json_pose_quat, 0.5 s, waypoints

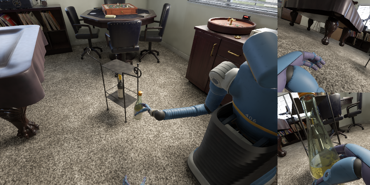R 507 -653 321, 76 -48 -43, -47 -87 14, 79, tips 14 -3 144, 22 90 142, 5 93 143, -12 94 138. L 719 -192 168, -31 -86 -41, -92 39 -11, 116, tips 15 24 140, 23 -107 142, 6 -107 142, -10 -108 138. Camera 906 259 1270, -34 -73 -60, -91 42 0
{"right": {"position": [0.507, -0.653, 0.321], "rotation": [0.185, 0.830, -0.170, 0.499], "gripper": 0.079, "thumb": [0.014, -0.003, 0.144], "index": [0.022, 0.090, 0.142], "middle": [0.005, 0.093, 0.143], "ring": [-0.012, 0.094, 0.138]}, "left": {"position": [0.719, -0.192, 0.168], "rotation": [0.426, 0.438, -0.716, 0.339], "gripper": 0.116, "thumb": [0.015, 0.024, 0.140], "index": [0.023, -0.107, 0.142], "middle": [0.006, -0.107, 0.142], "ring": [-0.010, -0.108, 0.138]}}

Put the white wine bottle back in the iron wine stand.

{"right": {"position": [0.440, -0.814, 0.425], "rotation": [0.293, 0.765, -0.289, 0.495], "gripper": 0.064, "thumb": [0.017, 0.036, 0.146], "index": [0.021, 0.060, 0.137], "middle": [0.006, 0.076, 0.139], "ring": [-0.011, 0.085, 0.137]}, "left": {"position": [0.718, -0.192, 0.167], "thumb": [0.015, 0.025, 0.139], "middle": [0.006, -0.108, 0.143]}}
